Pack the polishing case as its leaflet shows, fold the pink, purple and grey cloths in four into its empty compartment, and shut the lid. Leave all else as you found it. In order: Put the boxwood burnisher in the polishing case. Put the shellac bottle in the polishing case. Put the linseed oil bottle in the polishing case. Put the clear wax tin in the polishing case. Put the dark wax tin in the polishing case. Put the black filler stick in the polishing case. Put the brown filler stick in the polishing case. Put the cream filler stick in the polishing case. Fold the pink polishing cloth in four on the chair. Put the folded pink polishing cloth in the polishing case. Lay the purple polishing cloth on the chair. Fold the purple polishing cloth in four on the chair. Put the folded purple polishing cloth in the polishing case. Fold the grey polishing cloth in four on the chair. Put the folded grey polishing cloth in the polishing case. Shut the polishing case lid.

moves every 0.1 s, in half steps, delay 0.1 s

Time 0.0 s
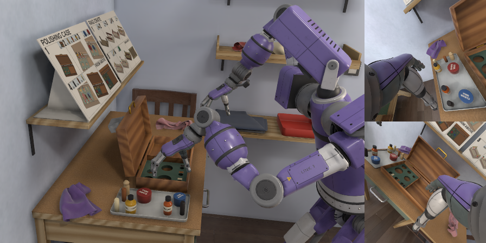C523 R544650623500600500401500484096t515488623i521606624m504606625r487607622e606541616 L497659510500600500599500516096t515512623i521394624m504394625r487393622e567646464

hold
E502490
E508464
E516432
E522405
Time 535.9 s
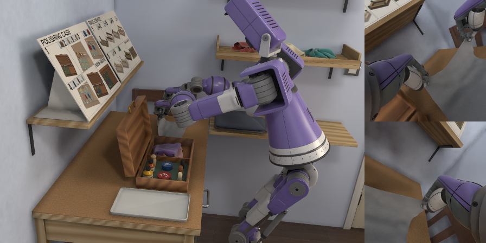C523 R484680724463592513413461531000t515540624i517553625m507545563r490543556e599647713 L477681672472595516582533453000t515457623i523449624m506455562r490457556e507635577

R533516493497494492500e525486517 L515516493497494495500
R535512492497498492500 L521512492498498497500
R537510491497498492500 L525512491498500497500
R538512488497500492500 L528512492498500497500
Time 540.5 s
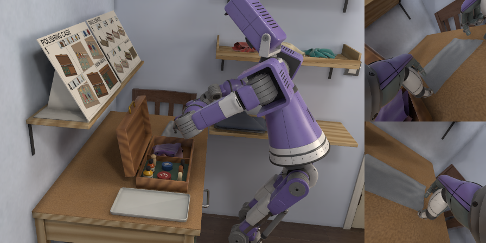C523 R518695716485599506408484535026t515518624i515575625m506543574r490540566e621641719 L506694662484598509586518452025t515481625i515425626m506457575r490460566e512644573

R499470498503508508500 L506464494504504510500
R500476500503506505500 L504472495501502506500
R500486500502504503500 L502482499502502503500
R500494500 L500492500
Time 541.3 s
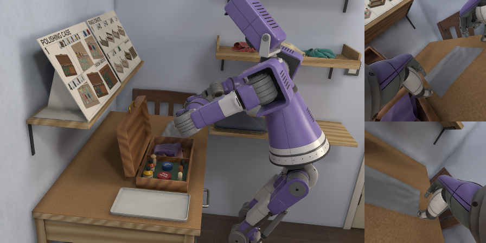C523 R517690716481598508411479541026t515518624i515575625m506543574r490540566e622640719 L506687661479597512583524450026t515481625i515425626m506457575r490460566e511642571

R493500500499516498500 L499486484500506500500
R492502498498522497500 L500482477500510500500
R489502497498526497500 L500478474500512500500
R489502497498528497500t500499500i500501500 L499476472500510500500
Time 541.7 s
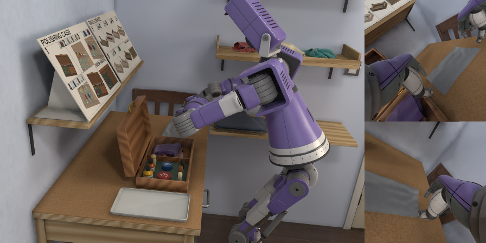C523 R516690716484598509418482554026t515518624i515575625m506543574r490540566e618646716 L506683657480597514579524444026t515481625i515425626m506457575r490460566e509639565

R488500500498528497500 L498476471500510500500
R488502500498528497500 L498478471500512500500e489474460
R490502499497528495500 L498482471500512500500
R489502497497526495500 L498484471500512500500
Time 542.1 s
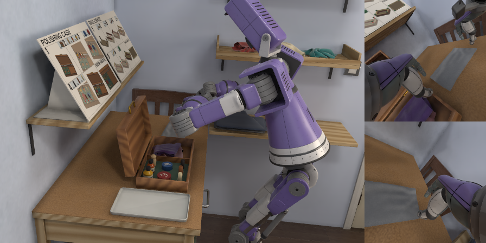C523 R514690716489599510431486571027t515517624i515576625m506543574r490540566e610651711 L506678650481597515574525438026t515481625i515425626m506457575r490460566e506635556

R490502499498526497500 L497486469500510500500
R489502497496528498500t500499500i500501500 L497486469500510500500
R490502499498528497500 L498490471502512499500
R490502499498528497500 L497492469503512501500
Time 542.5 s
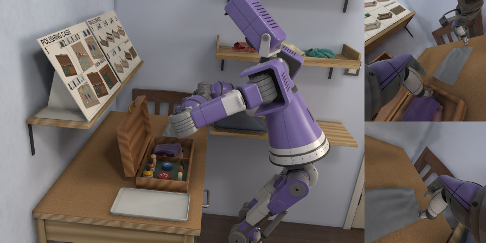C523 R511691715493599509447489584028t515517624i515577625m506543574r490540566e602655706 L505675644482597517569525432026t515481625i515425626m506457575r490460566e506631546

R490506499498528497500 L496492467501510502500
R491506501498528497500e463504483 L496492467501510502500
R491506501496526498500 L497492469502510499500
R491504501497526499500 L499494468502510499500
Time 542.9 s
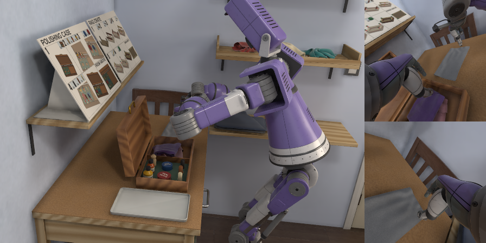C523 R509692715497600507466492594029t515517624i515577625m506543574r490540566e594657702 L504673637483596520563526427026t515481625i515425626m506457575r490460566e508627536

R491506501497528499500 L496494467501512502500e511474453
R491508501497528499500 L496494467501512502500
R493510500497528499500 L496492467501510502500
R493508500497528499500 L499492468502510499500
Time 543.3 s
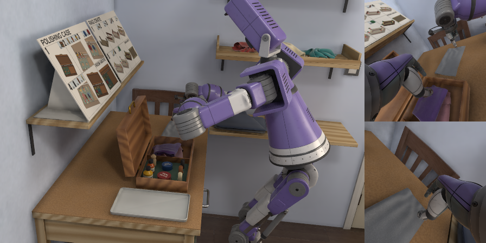C523 R508693716499600505487495599029t515517624i515577625m506543574r490540566e587658697 L503672630484596522556528422026t515481625i515425626m506457575r490460566e511622525

R493508500497528499500 L499492468502512499500
R493510500497528499500 L496492467501510502500
R494510501497526499500 L496492467501510502500
R496512500497526499500 L496494467503512501500
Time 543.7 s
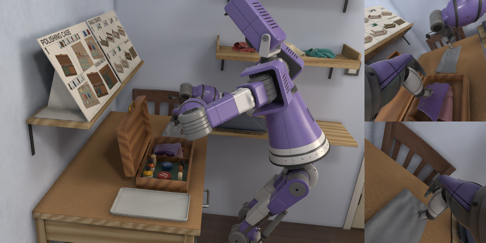C523 R506696716500600503508497600029t515517624i515577625m506543574r490540566e580658693 L503670623485596525549529418026t515481625i515425626m506457575r490460566e516618516

R496514500497518499500 L496492467503512501500
R496518500497510499500 L496492467500510500500
R498522501 L497492469500510500500
R501524502 L498494471501510502500
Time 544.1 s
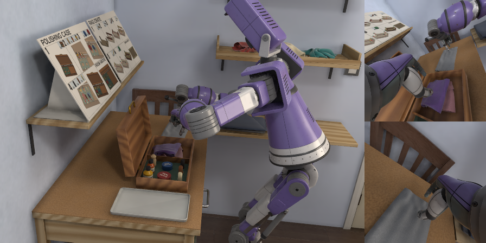C523 R506699716500600501517499599029t515517624i515577625m506543574r490540566e577658690 L502668615487595527542530414026t515481625i515425626m506457575r490460566e522613508

R500518500498500501500 L499496479501506502500
R499512498 L499498487502504499500
R500506500
L499500498
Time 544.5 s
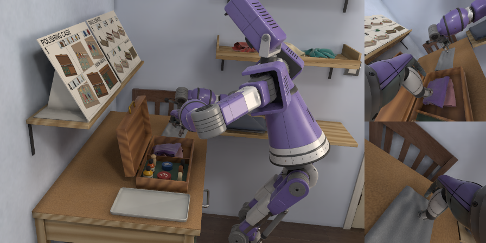C523 R506702716500600500517500599029t515517624i515577625m506543574r490540566e577659689 L502668612487595528539531413026t515481625i515425626m506457575r490460566e525610505

hold
hold
R501506502
R499514503
R498516501498500501500
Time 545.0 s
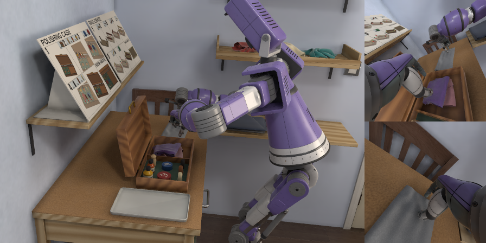C523 R506704716500600500517500599029t515517624i515577625m506543574r490540566e577659689 L502668612487595528539531413026t515481625i515425626m506457575r490460566e525610505

R500512500
R502512499
R502512499499500498500t501502500i500498500
R501512497t501508499i500493499m500500499
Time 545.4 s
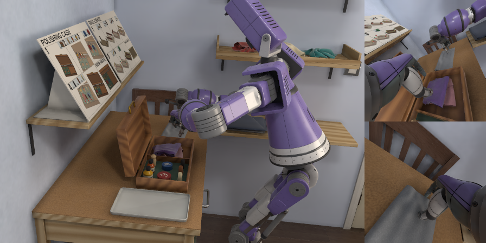C523 R506704716499600500517500599029t514516624i515577625m506543574r490540566e578659689 L502668612487595528539531413026t515481625i515425626m506457575r490460566e525610505

R500512496t502515498i501486498m500500497r500500497
R500512493t502521496i502479496
Rt503519496i503480496m500500497r500500497
R502510496t502516497i502486497m500500497r500500497
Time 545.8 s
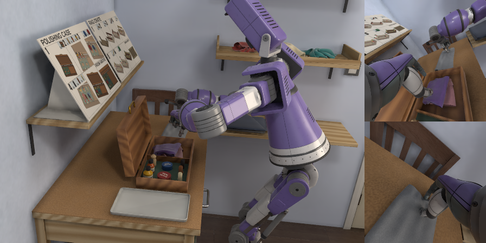C523 R505705715499600499517501599005t515531622i517559622m506543571r490540563e577659688 L502668612487595528539531413026t515481625i515425626m506457575r490460566e525611505

R502508499t502512498m500500497
R502506499t501505500i500499501m500500497r500500497
R501506497t500502500i499500501
R501508497t500499501i499503501m500500501r500501500
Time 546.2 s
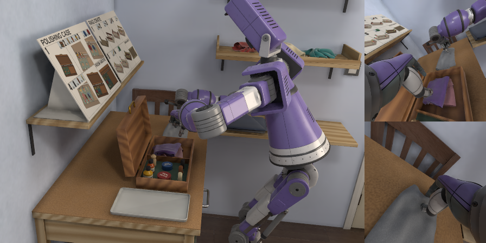C523 R505705714499600499517501599000t516537621i517556623m506543567r490541559e577660688 L502668612487595528539531413026t515481625i515425626m506457575r490460566e524611505

R502508496t500494502i499506502m500500502r500500504
R501508494t500491503i498509503m500500502r500499506
R501508494t500492503i499506503m500500506r500499505
R501508494t500499501i499502501m500500504
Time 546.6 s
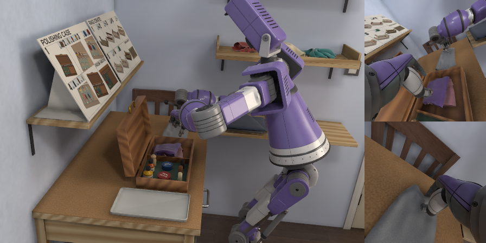C523 R505704714499600500517501599001t515535623i516559624m506543571r490540565e577660688 L502668612487595528539531413026t515481625i515425626m506457575r490460566e525610505

R503510493t501507498i501494498m500501500r500501498
R503510493497500499500t502514496i502487496m500500497r500500497
R503510493t501514495i502486495m500500497r500500497e501498502
R500508493t501511496m500500497r500500497e499496503
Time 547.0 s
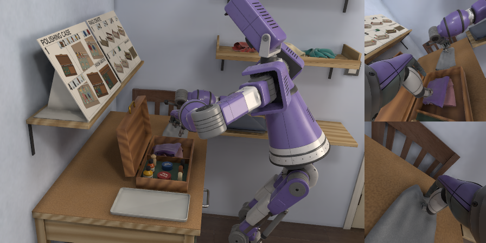C523 R505704713499600499517501598000t516541621i517556623m506543570r490540563e577660688 L502668612487595528539531413026t515481625i515425626m506457575r490460566e525610505

R500508493t501511496i502488495m500500497r500500497
R500508493m500500497r500500497
R499508491t501511496i502487495m500500497r500501497
R499510491m500500497
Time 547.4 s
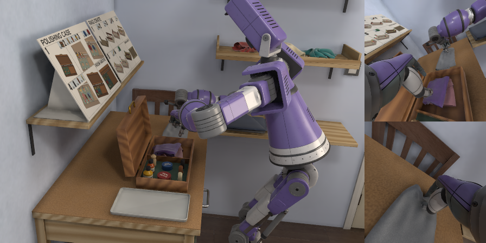C523 R505704712499600499517501598000t516542621i517557623m507544566r490541559e577659688 L502668612487595528539531413026t515481625i515425626m506457575r490460566e524610505

R499510491m500500497r500501498
R501510490m500501498r500501498
R501510490m500501498
Rt502511496r500501499
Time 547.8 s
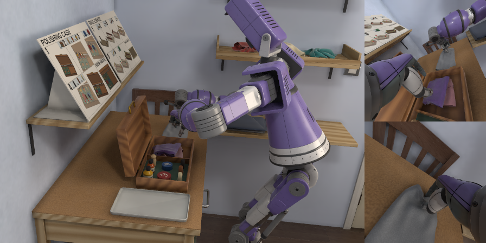C523 R505704711499600499517501598000t515542621i516557624m507545563r490542556e577659687 L502668612487595528539531413026t515481625i515425626m506457575r490460566e525610505

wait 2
R501508494i503486495
R501506494
R500502496t501511496
R500496496499500498500i501485494
R498488497t501512495
